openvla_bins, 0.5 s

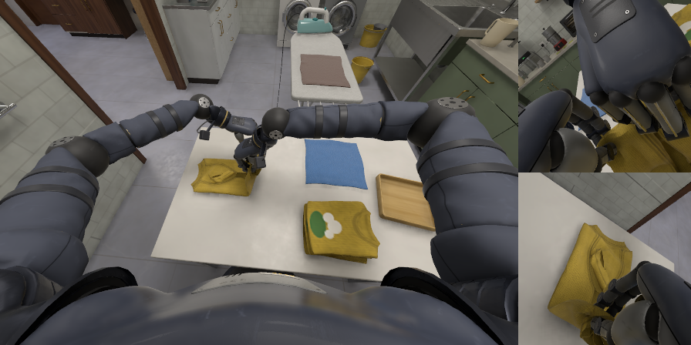R -28 -13 594, 17 55 82, -95 -15 29, 2, tips 17 40 124, 22 57 126, 4 56 125, -13 51 122, -28 51 109. L -21 -95 646, 28 54 79, -96 12 26, 0, tips 16 -42 122, 20 -58 126, 4 -57 125, -13 -52 122, -28 -53 109. Base. Head 0 57. Camera 630, 0 -54 -84

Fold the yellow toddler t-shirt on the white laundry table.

97 125 125 128 135 124 0 128 128 128 128 128 128 128 128 128 128 128 128 128 128 128 97 124 125 127 137 122 0 128 128 128 128 128 128 128 128 128 128 128 128 128 128 128 128 128 128 128 128
